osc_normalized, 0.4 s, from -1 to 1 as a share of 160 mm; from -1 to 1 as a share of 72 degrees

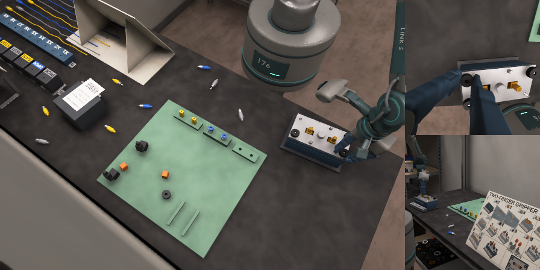R 441 337 83, -4 -13 -99, -27 -95 13, 23. Base. Camera 948 195 810, -41 -27 -87, -53 85 -1

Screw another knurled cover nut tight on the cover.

[-0.040, 0.047, 0.002, -0.001, 0.006, -0.664, 1.00, 0.000, 0.000, 0.000]
